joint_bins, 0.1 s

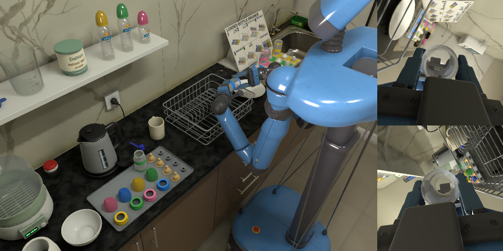R joints 2 -1 139 62 -80 71, 460 -36 214, 49 85 -18, -34 0 -94, 55. L joints 1 0 137 64 -80 70, 461 24 213, 45 -88 -17, 35 0 94, 56. Torso joints 590. Base. Camera -331 1143 1152, 52 -54 -66, -73 -69 -1

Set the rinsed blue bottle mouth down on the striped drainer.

128 128 128 128 128 128 118 128 128 128 128 128 129 216 128 128 128 128
